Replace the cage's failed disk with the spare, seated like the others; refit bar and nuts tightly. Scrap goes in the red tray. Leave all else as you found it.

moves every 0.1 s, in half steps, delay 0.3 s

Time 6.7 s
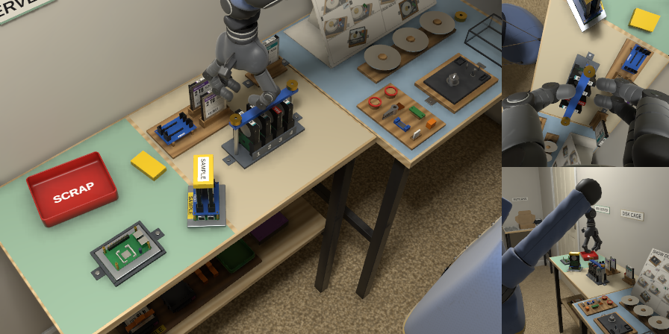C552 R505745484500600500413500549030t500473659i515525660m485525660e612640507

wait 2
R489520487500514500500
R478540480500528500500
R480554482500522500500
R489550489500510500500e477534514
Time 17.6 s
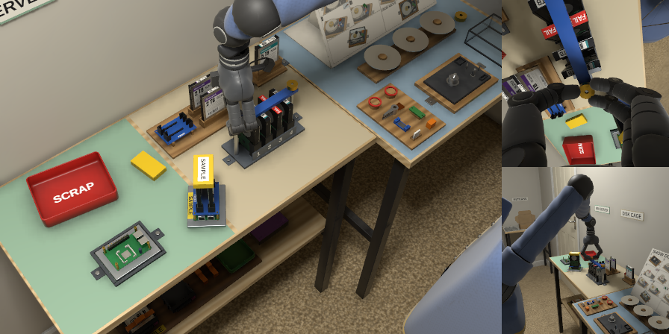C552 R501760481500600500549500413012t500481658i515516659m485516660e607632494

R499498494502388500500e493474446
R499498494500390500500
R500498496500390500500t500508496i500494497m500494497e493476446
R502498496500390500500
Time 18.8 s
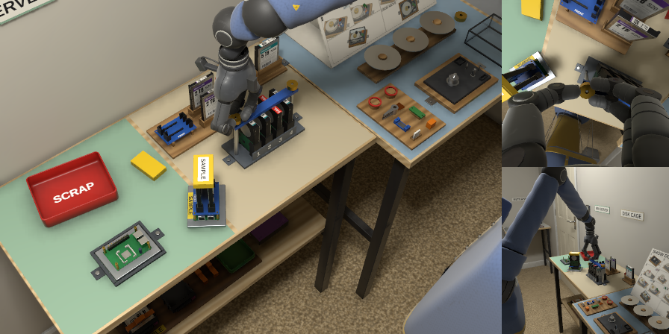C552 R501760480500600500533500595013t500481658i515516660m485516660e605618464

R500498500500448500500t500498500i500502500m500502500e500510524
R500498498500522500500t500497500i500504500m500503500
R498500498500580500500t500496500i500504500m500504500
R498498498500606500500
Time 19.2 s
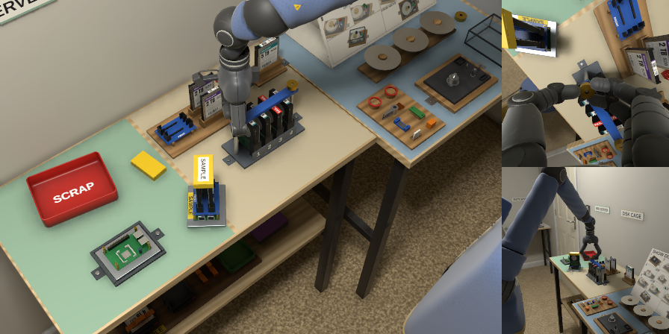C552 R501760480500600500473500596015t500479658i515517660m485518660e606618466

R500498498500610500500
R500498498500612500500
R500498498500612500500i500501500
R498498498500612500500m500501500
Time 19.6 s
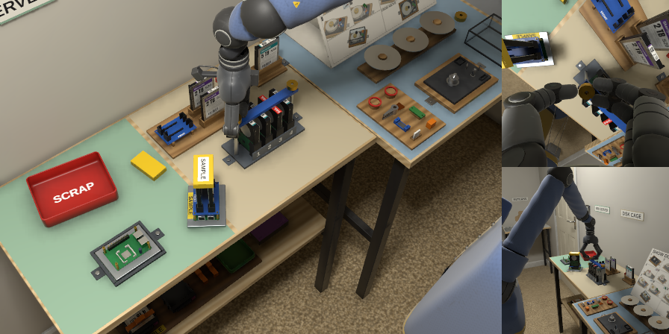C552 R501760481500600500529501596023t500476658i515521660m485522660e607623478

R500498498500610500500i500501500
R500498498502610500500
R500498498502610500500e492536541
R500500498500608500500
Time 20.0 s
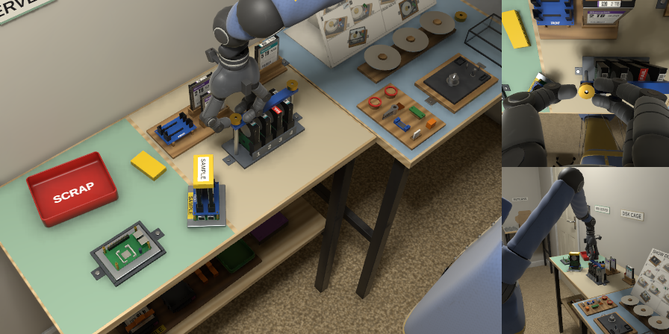C552 R500760481500600499590501543025t500475658i515522660m485523660e607630490

R500500500500608500500
R500500500500608500500e491538537
R502498500500606500500
R502498498500598500500
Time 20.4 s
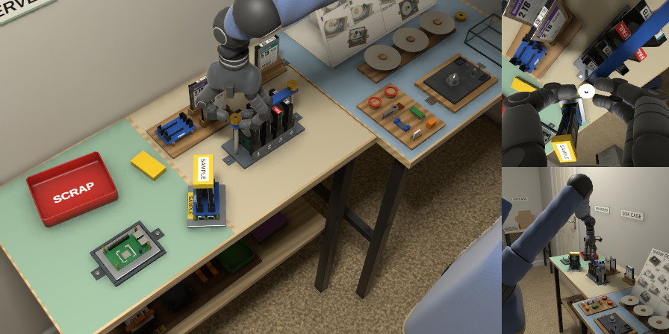C552 R500760481499600500594500466025t500475658i515523660m485523660e607637500

R502498496500592500500e492526519
R500500496500590500500e491518511
R500496498500594500500
R500498498500600500500
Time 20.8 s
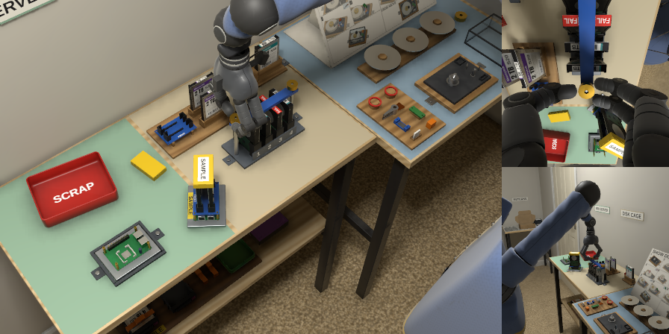C552 R501760481499600500546500411025t500475658i515523660m485523660e606644506

R502500498500602500500e490538527
R502500496500602500500
R502498496500600500500e492534521
R500498496500602500500
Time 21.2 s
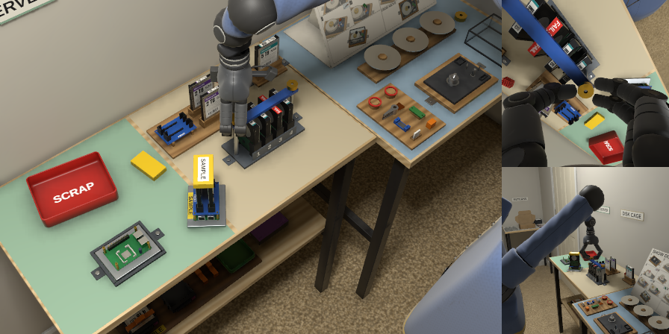C552 R501760481500600500477500403025t500475658i515523660m485523660e605650511

R500498496500600500500e492532519
R502500496500602500500
R502498496500600500500
R500498496500602500500e491532515
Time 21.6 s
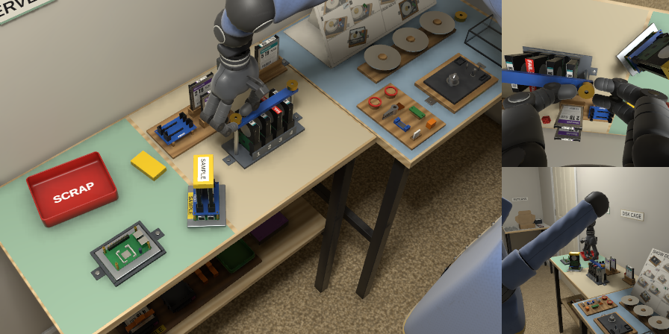C552 R501760481500600500417500445025t500475658i515523660m485523660e604656516

R498498496500600500500t500506500i500495500m500495500e493520507
R500498496500594500500e498496496
R500498496500588500500i500495500m500495500e498496496
R500498496500556500500t500500499i500499499m500499499
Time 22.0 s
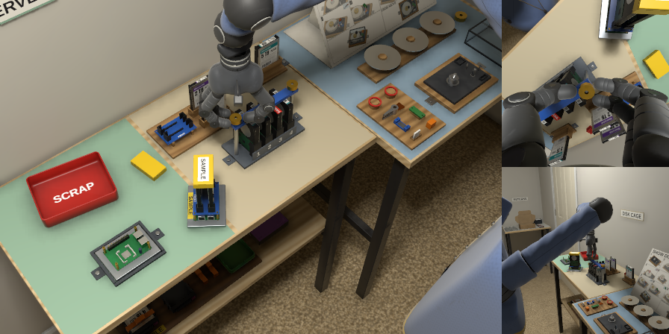C552 R501760481500600500401500515025t500475658i515523660m485523660e603662519

Rt500509494i500493495m500493495
Rt500518488i500486491m500485491
Rt500516490i500488493m500487493
R500496498502496500500t500517490i500488494m500487493
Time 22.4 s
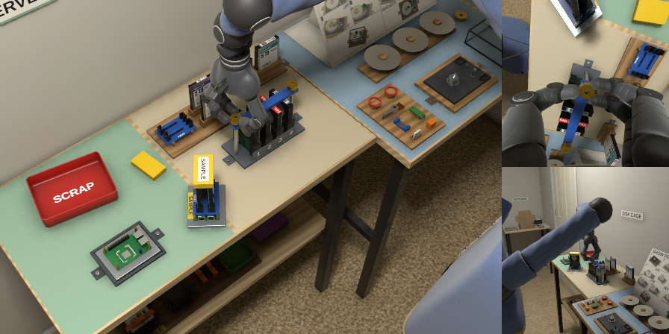C552 R501760481500600500422500562016t500479658i515518660m485518660e603661519

R498494498502466500500t500518490i500487494m500486493e506462477
R498494498500430500500t500520488i500484493m500483492e511446467
R500494498500408500500t500519489i500485494m500485493
R498496500500400500500t500517490i500487494m500486493e506468477
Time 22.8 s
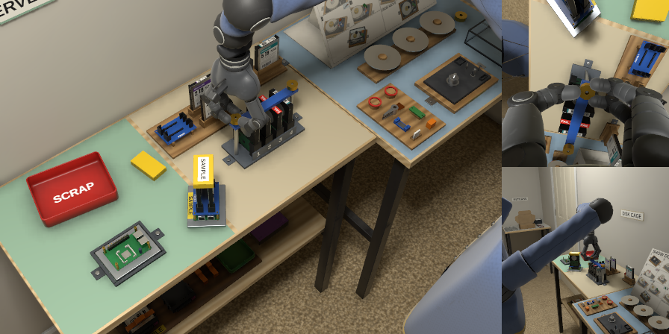C552 R501760481500600500420500559012t500482657i515516658m485516658e603659517

R498496500500396500500t500515492i500489495m500488494
R498496498500398500500t500512494i500491496m500490496e502468474
R498496498500400498500t500511495i500493497m500492497
R498498498500404500500t500510495i500494497
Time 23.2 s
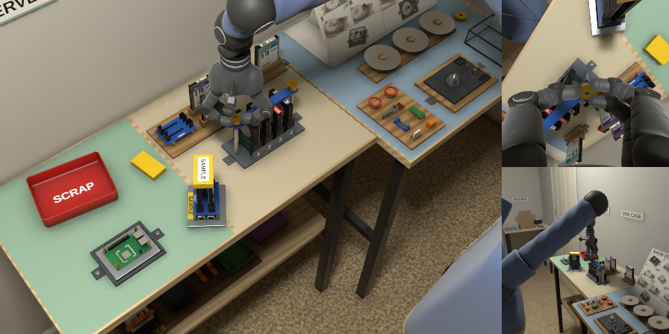C552 R501760481500600500400500497011t500481657i515515659m485516659e606650512

R498498498500408500500t500509495m500493496
R498498498502408500500t500508496i500495498m500494497
R498498496502400500500
R498498496500394500500
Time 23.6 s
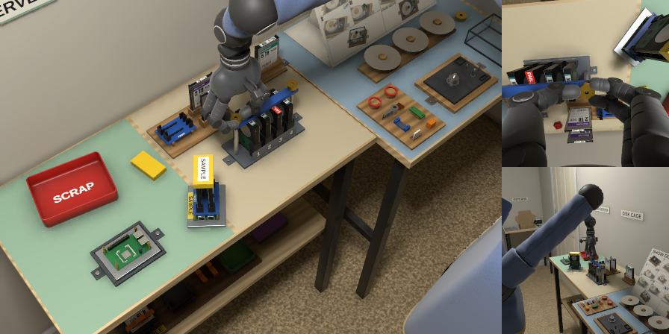C552 R501760481500600499426499433012t500481658i515516659m485516659e607644507

R498498496500394498500t500509495e497470464
R498498496502394500500
R497498494502394500500e498468456
R497498494500392500500
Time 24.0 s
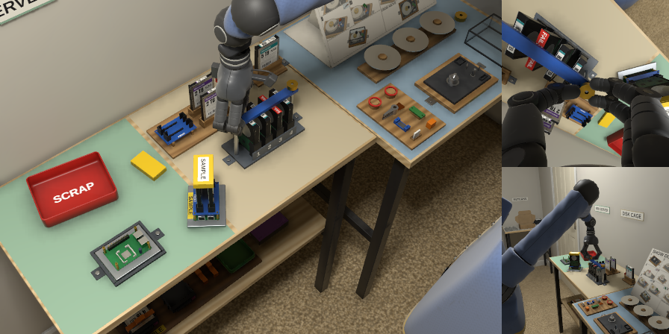C552 R501760482500600499490499400013t500481658i515516659m485516659e607638500

R497498494500390500500e495468452
R499498494500390500500t500510495i500494497m500493497
R499498494502388500500
R499498494502386500500e495472446
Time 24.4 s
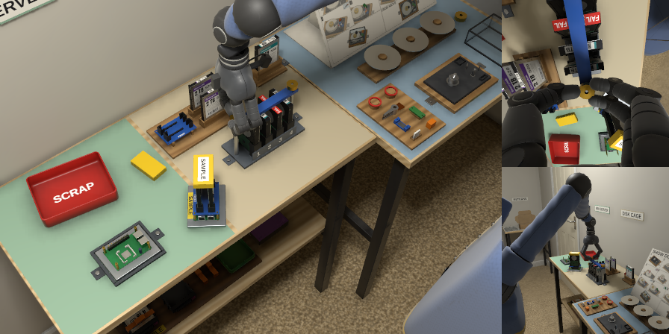C552 R501760481500600500564500423012t500481658i515516659m485516659e607630491

R499498494500388500500
R500498496500390500500
R502498496500390500500e493478444
R502498496500392500500
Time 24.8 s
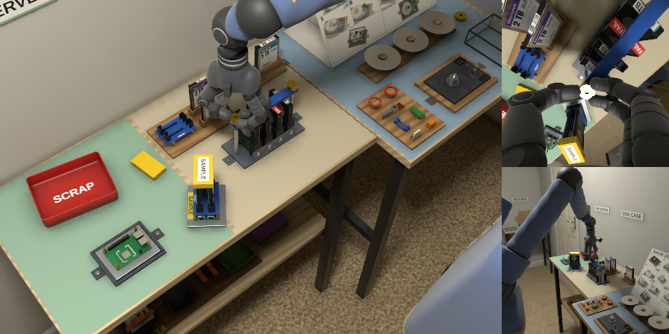C552 R500760481500600500600500495012t500481658i515516659m485516659e606624479

R502498496500400500500
R502498498500408500500
R502498498500414500500e494496480
R502498498500416502500e498500498
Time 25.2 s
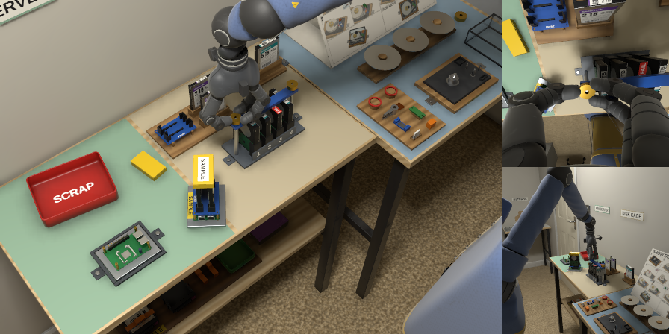C552 R500760481501600500574500568012t500481658i515516659m485516660e605619468

R502498500500414502500t500506497i500495498m500495498e498502502
R502498500500414500500t500502499i500498499m500498499e497504506
R500498498500414500500t500499500i500501500m500501500e496504502
R500498498500448500500t500498500i500502500m500502500e500510524
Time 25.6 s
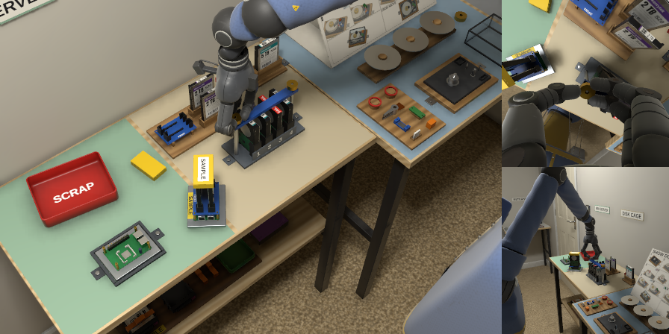C552 R501760480500600500519500598012t500481658i515516659m485517660e605618464

R500498498500520500500t500497500i500504500m500503500
R500500500500580500500t500497500i500504500m500504500
R498498498500606500500
R498498496500610500500t500498500
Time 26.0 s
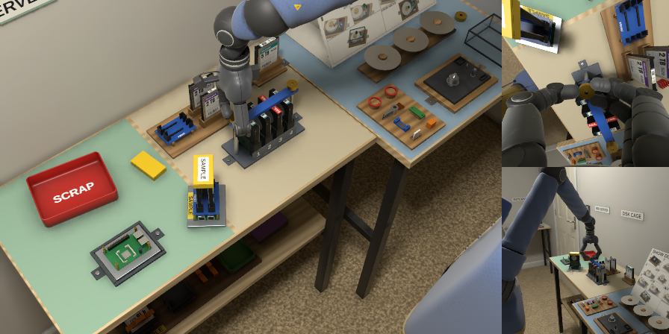C552 R501760480500600500475500597017t500479658i515518660m485519660e606619469

R500498498500612500500t500499500i500501500
R500498498500610500500i500501500m500501500
R500498500500612500500i500501500
R500498498500612500500
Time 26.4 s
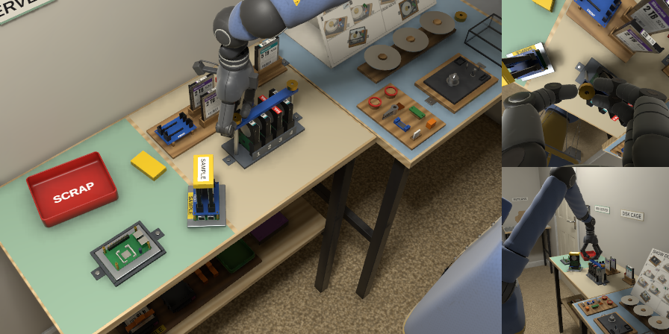C552 R501760481500600500548501588023t500476658i515521660m485522660e607624481

R500498498500612500500
R500500498500610498500e490538541
R500500500500610498500
R500498498502608500500
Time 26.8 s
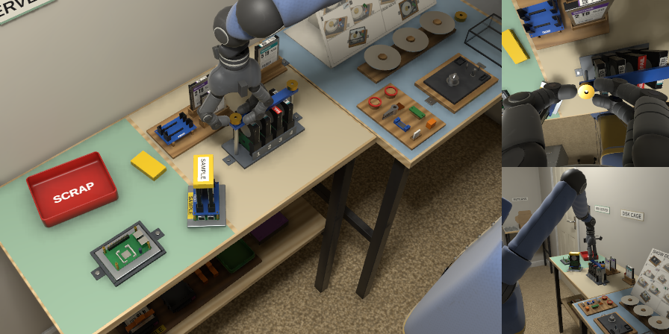C552 R500760481499600500597501524024t500475658i515522660m485523660e608632493

R500498498502606500500
R500500498500606500500e491538535
R502500498500598500500
R502498498500590500500e494524519
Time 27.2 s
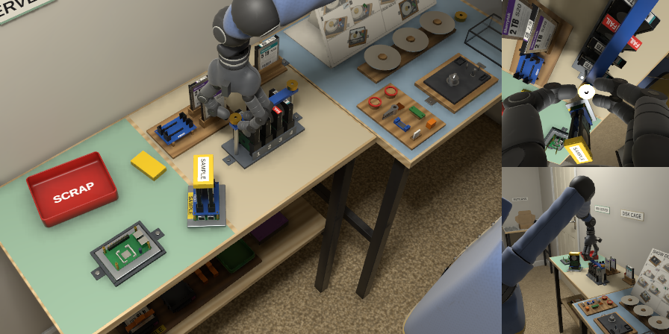C552 R500760481500600500585500447025t500475658i515522660m485523660e607639502

R502498498500590500500e493520515
R500496498500596500500
R500498498500598500500
R500500498500600500500e490536525
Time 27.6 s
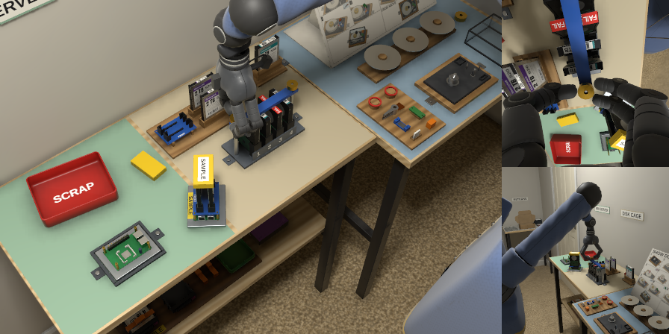C552 R501760481500600500530500404025t500475658i515522660m485523660e606644507

R500500496500602500500
R501498494500600500500
R502498496500602500500e492534521
R502498496500602500500
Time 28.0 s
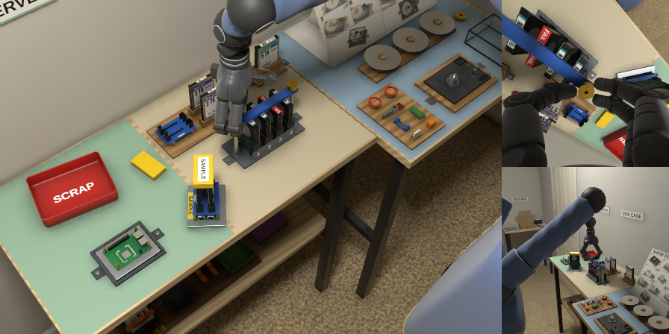C552 R501760482500600500459500409025t500475658i515522660m485523660e605651512

R502500496500602500500
R500500496500602500500e489532515
R500498496500602500500
R500498496500600500500t500505500i500495500m500495500
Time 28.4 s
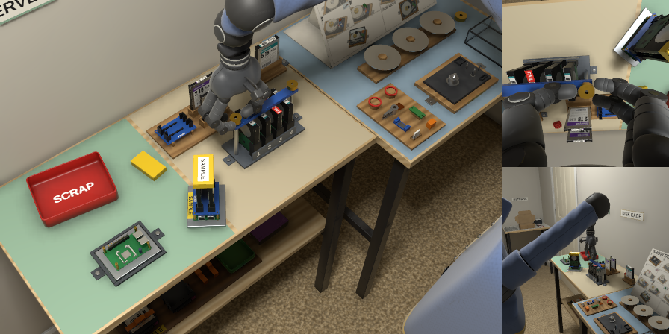C552 R501760481500600500408500462025t500475658i515522660m485523660e604658517

R500498496500594500500e496504500
R498498496500586500500t500505500m500495500e497488490
R500494496502558500500t500500499i500500499m500499499
Rt500509494i500493496m500493496
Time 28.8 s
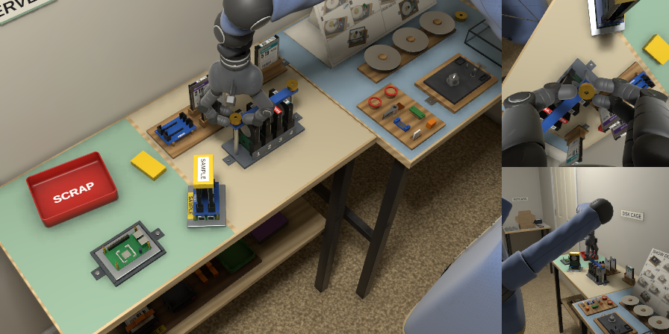C552 R501760481500600499406500533020t500478658i515520660m485521660e603662519

R498500498500504500500t500518489i500486492m500485491
Rt500520488i500484492m500484491
Rt500520488i500485492m500485492
R500496498500494500500t500521488i500484493m500483492e500494496
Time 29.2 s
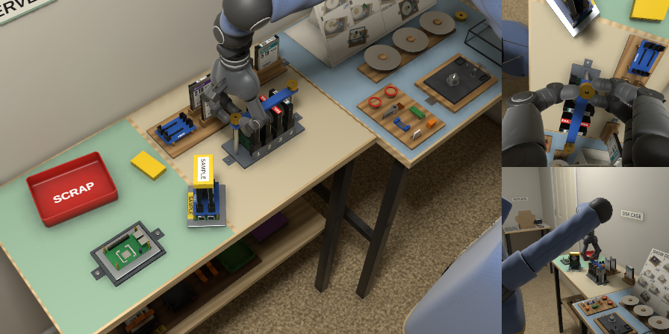C552 R501760481500600500422500563014t500480657i515517658m485517659e603661518

R498496498500464500500t500520489i500485493m500484493e508462477
R498496498500430500500t500518490i500486494m500486493e509450469
R500496498500408500500t500516491i500488495m500488494
R498498500500400500500t500514492i500490495m500489494e504468478
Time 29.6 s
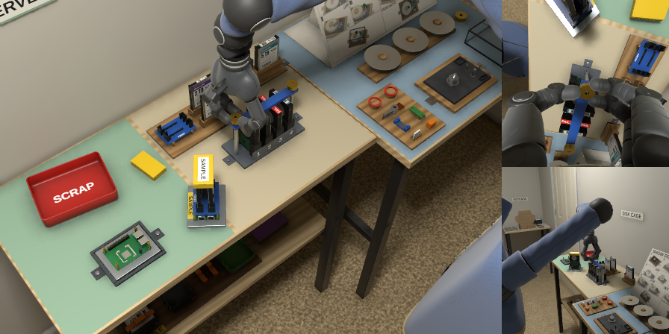C552 R501760481500600500420500560011t500482657i515515658m485516658e604658517

R498498500500396500500t500511494i500492496m500491496
R498498498502398500500t500510495i500493497m500493497
R498498498500398498500t500509495i500494497m500494497e499468470
R498498498500402498500t500509496
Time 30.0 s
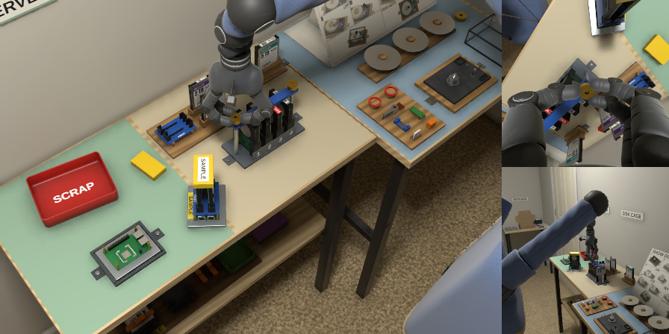C552 R501760481500600500400500498012t500481658i515515659m485516659e606650512

R498498498500410500500i500494498m500494497
R498498498500410500500e498488484
R498498498502402500500
R498498496502394500500
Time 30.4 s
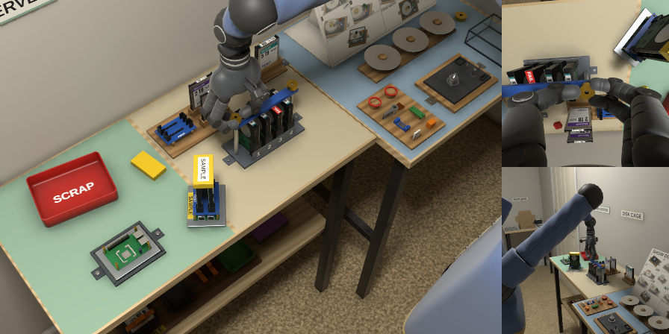C552 R501760481500600500426500432012t500481658i515516659m485516659e606643506

R498498496502392500500e498466462
R498498496500394500500
R498498496500394500500e498466456
R498498496500392500500
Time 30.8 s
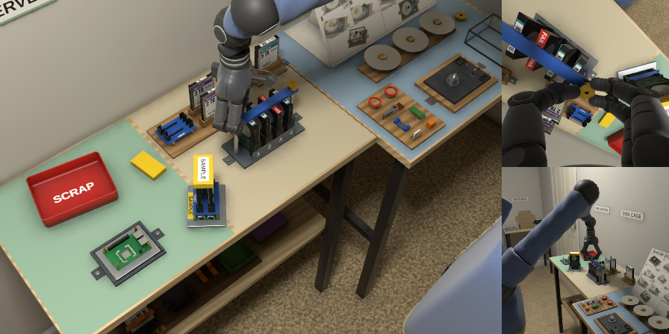C552 R501760482500600500490500400013t500481658i515516659m485516659e607638500

R497498494502390500500
R498498496502390500500
R500498496500388500500e495470448
R500498496500388500500
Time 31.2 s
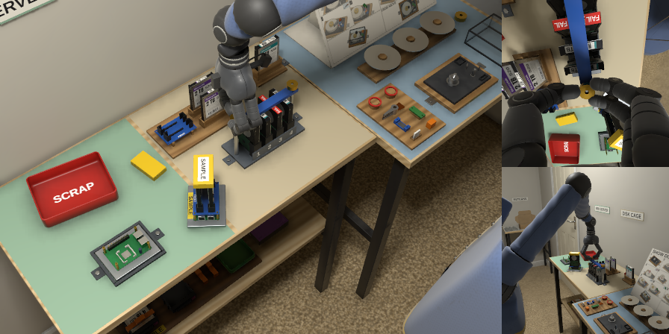C552 R500760481500600500563500423012t500481658i515516659m485516659e607630491

R500498496500388500500
R500498496500388500500t500508496i500494497
R500498496500388500500e493478444
R500498496500392500500
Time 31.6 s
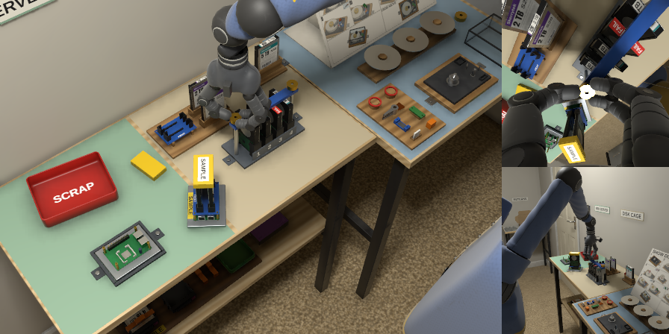C552 R500760481500600500600500494012t500481658i515516660m485516659e606624479

R500498498500400502500
R500498498500408502500
R502498498500414500500e494496480
R500498498500416500500e494502497
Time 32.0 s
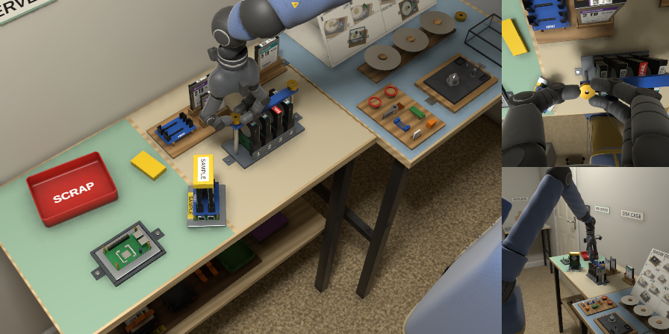C552 R500760481501600500573500568013t500481658i515516659m485517659e605619467

R500498500500416500500t500507497i500495498m500495498e496502500
R500498500500414500500t500502499i500498499m500498499e497504506
R500498500500414500500t500499500i500501500m500501500e497506510
R500500500500448500500t500498500i500502500m500502500e500510526
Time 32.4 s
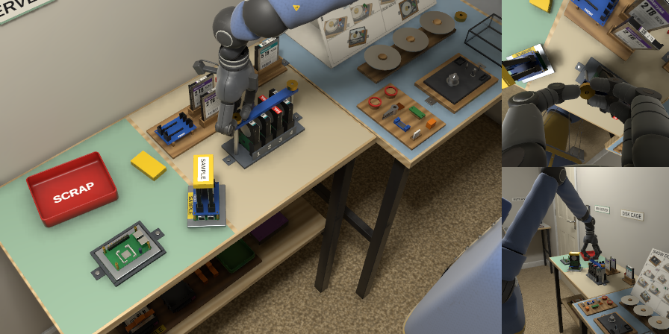C552 R501760480500600500518500598013t500481658i515516659m485517659e605618464

R500500498500518500500t500498500i500504500m500504500
R498500498500578500500t500497500i500504500m500504500
R498498498500604500500t500497499
R500498498500612500500i500502500
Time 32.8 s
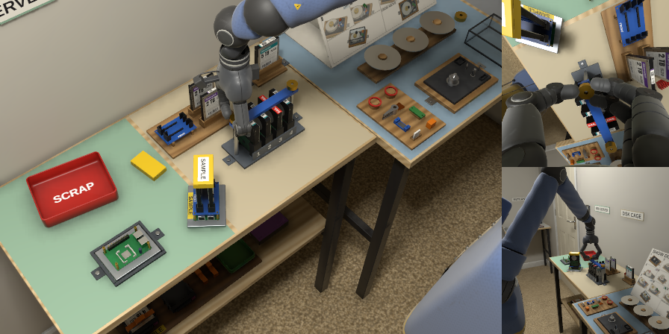C552 R501760481500600500474500596017t500478659i515518660m485518660e606619468

R500496498500614500500i500502500m500501500
R500498498500612500500t500500501m500501500
R500498498500612500500
R500500498500612500500
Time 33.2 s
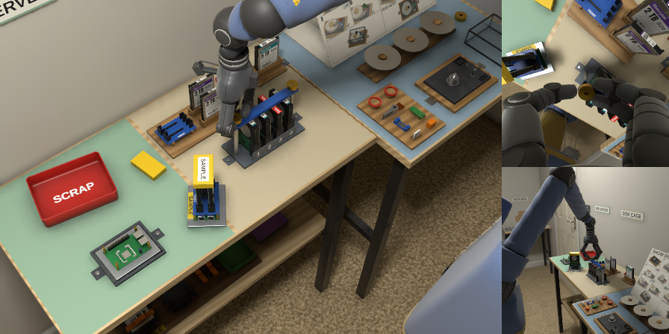C552 R501760481500600500548501588024t500475658i515521660m485522660e607624481

R500498498500612500500
R500498498500610498500e490538541
R500498498500608498500
R500500498502606500500
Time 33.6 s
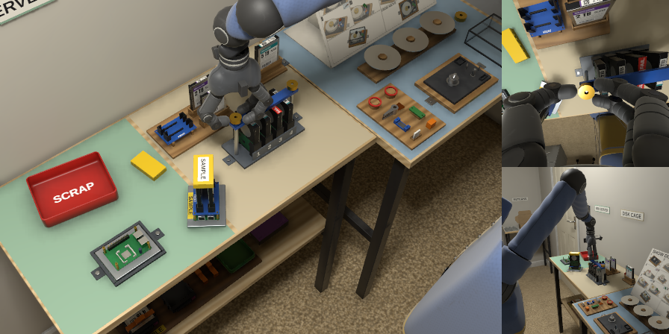C552 R500760481499600500597501525025t500475659i515523660m485522660e607631493

R500500498502606500500e491538537
R500498498500608500500
R502498498500600500500
R502500498500592500500e494522519
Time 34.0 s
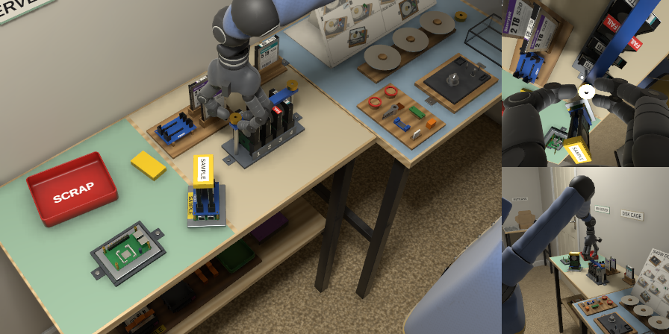C552 R500760481500600500585500448025t500475659i515523660m485523660e606639501

R500498498500590500500
R500496496500596500500e494524517
R500500498500600500500
R502500498500602500500
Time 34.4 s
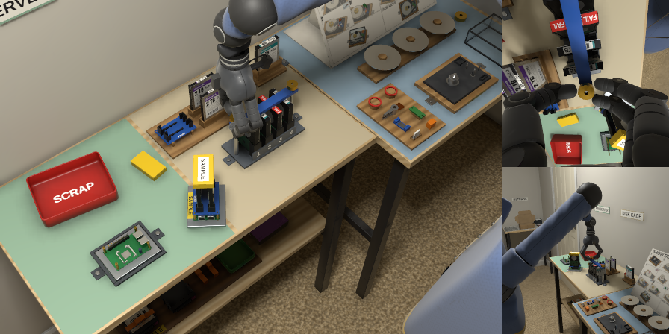C552 R501760482500600500530500404025t500475659i515523660m485523660e606644507

R502498498500602500500t500503500i500498500m500498500e490538527
R502498496500604500500t500506500i500496500m500495500
R499498494500602500500i500496500e490534519
R500500496500550500500t500499500i500496500m500495500
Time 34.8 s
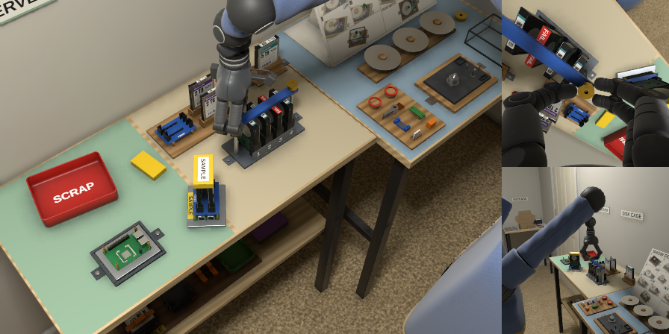C552 R501760482500600500457500409024t500475659i515523660m485522660e605651513

R500500496500468500500t500504497i500497498m500497498
R500498496502414500500t500515491i500489494m500490494
R500498498502398498500t500522486i500483491m500484491e500468474
R498496496500396498500t500523485i500483491m500483490
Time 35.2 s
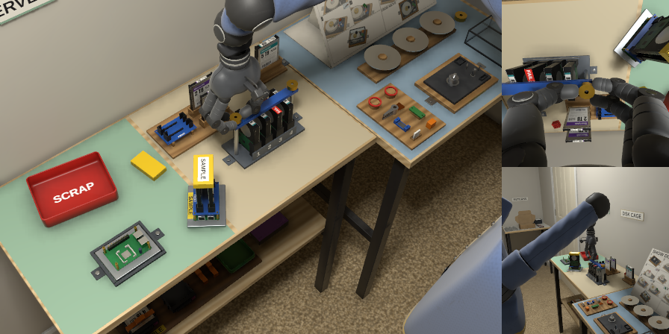C552 R501760481500600500420499440018t500478659i515519660m485518660e605654515

R498496496500396500500t500520487i500485492m500484491e501466470
R498496496500396500500t500520488i500485493m500484492
R497494494500396500500t500518489i500486494m500485493
R497496494500396500500t500517491i500488495m500487494e501466466
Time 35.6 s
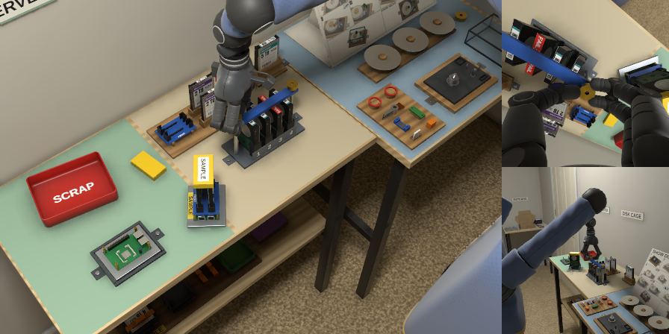C552 R501760482500600500481500402011t500482657i515516658m485515658e606647509

R497496494502394500500t500515492i500489495m500489495
R499496494502394500500t500513493i500491496m500490496
R500496496500392500500t500511494i500492497m500492496e503466464
R500498496500392500500t500510495i500493497m500493497
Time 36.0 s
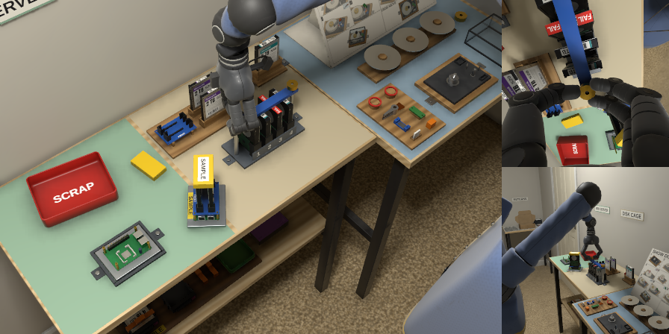C552 R500760482500600499554499416011t500482658i515516658m485516659e606640502

R500498496500392500500t500509495i500494497
R500498496500392500500m500494497e500468456
R500496496500392502500t500508496i500494497
R500496496500390502500
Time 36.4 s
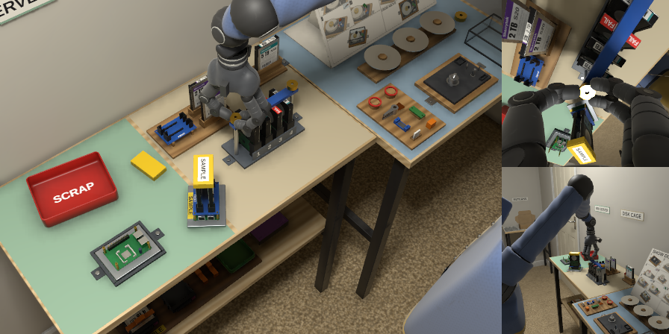C552 R500760481501600500598499480012t500481658i515516659m485516659e606632493

R502494498500386500500t500509495i500493497m500493496
R502494498500388500500e497472444
R500494498500388500500
R500492498500388500500
